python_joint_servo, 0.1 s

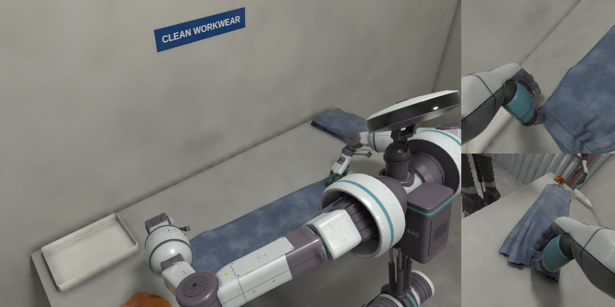R joints 50 68 -63 91 112 -61 -87, 535 -404 824, 1 1 -100, -2 100 1, 21, tips 21 39 154, 30 83 154, 6 78 155. L joints 53 78 -58 94 89 -39 -15, 638 531 939, 1 0 -100, -91 41 -1, 50, tips 21 -22 153, 30 -93 155, 6 -93 154. Torso joints 550. Base. Camera -425 934 2176, 67 -46 -58, -59 -80 -4
right.servo_j([0.877, 1.185, -1.102, 1.582, 1.960, -1.064, -1.522])
right.gripper.move(0.021)
right.move_thumb(0.021, 0.039, 0.154)
right.move_index(0.030, 0.083, 0.154)
right.move_middle(0.006, 0.078, 0.155)
left.servo_j([0.922, 1.360, -1.011, 1.642, 1.554, -0.676, -0.264])
left.gripper.move(0.050)
left.move_thumb(0.021, -0.022, 0.153)
left.move_index(0.030, -0.093, 0.155)
left.move_middle(0.006, -0.093, 0.154)
torso.move(0.550)
base.move(0.000, 0.000, 0.000)

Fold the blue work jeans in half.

right.servo_j([0.877, 1.183, -1.105, 1.578, 1.954, -1.063, -1.521])
right.gripper.move(0.015)
right.move_thumb(0.021, 0.045, 0.153)
right.move_middle(0.006, 0.077, 0.154)
left.servo_j([0.924, 1.359, -1.010, 1.643, 1.551, -0.678, -0.261])
left.move_thumb(0.021, -0.022, 0.154)
left.move_index(0.030, -0.094, 0.154)
